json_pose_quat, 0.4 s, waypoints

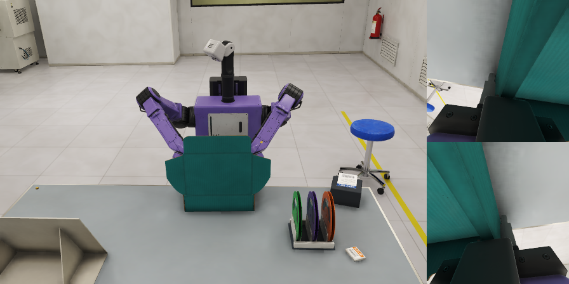R 451 -176 828, -32 0 -95, 1 -100 0, 14. L 461 105 826, -31 0 -95, 1 -100 -1, 14. Base. Camera 1929 35 1744, -90 -6 -42, -5 100 -3
{"right": {"position": [0.451, -0.176, 0.828], "rotation": [0.001, -0.987, -0.006, 0.162], "gripper": 0.014}, "left": {"position": [0.461, 0.105, 0.826], "rotation": [0.002, -0.987, -0.003, 0.159], "gripper": 0.014}, "base": [0.000, 0.000, 0.000]}

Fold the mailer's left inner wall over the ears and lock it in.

{"right": {"position": [0.452, -0.178, 0.826], "rotation": [0.000, -0.986, -0.006, 0.164], "gripper": 0.012}, "left": {"position": [0.460, 0.101, 0.826], "rotation": [0.000, -0.986, -0.005, 0.165], "gripper": 0.011}}
